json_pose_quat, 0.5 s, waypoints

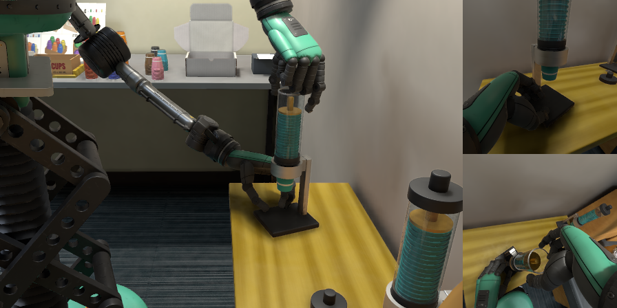R 446 -253 252, -3 19 -98, 39 -90 -18, 38, tips 15 10 124, 16 83 126, 6 43 71, -10 41 62, -22 39 56. L 434 -220 24, -2 -70 -71, -89 34 -31, 20, tips 18 -34 122, 21 -67 124, 5 -71 125, -9 -78 120, -27 -78 109. Camera 76 -888 456, 35 85 -39, 93 -37 1
{"right": {"position": [0.446, -0.253, 0.252], "rotation": [0.096, -0.975, -0.201, -0.004], "gripper": 0.038, "thumb": [0.015, 0.010, 0.124], "index": [0.016, 0.083, 0.126], "middle": [0.006, 0.043, 0.071], "ring": [-0.010, 0.041, 0.062], "little": [-0.022, 0.039, 0.056]}, "left": {"position": [0.434, -0.220, 0.024], "rotation": [0.205, 0.479, -0.791, 0.321], "gripper": 0.020, "thumb": [0.018, -0.034, 0.122], "index": [0.021, -0.067, 0.124], "middle": [0.005, -0.071, 0.125], "ring": [-0.009, -0.078, 0.120], "little": [-0.027, -0.078, 0.109]}}

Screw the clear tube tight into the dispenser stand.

{"right": {"position": [0.450, -0.254, 0.251], "rotation": [0.091, -0.716, -0.691, 0.048], "thumb": [0.015, 0.009, 0.124], "index": [0.016, 0.082, 0.126], "middle": [0.007, 0.043, 0.074], "ring": [-0.010, 0.041, 0.065], "little": [-0.022, 0.039, 0.058]}, "left": {"position": [0.433, -0.220, 0.008], "rotation": [0.218, 0.484, -0.789, 0.308], "gripper": 0.037, "thumb": [0.015, -0.022, 0.125], "index": [0.021, -0.073, 0.125], "middle": [0.004, -0.073, 0.125], "ring": [-0.012, -0.076, 0.121]}}
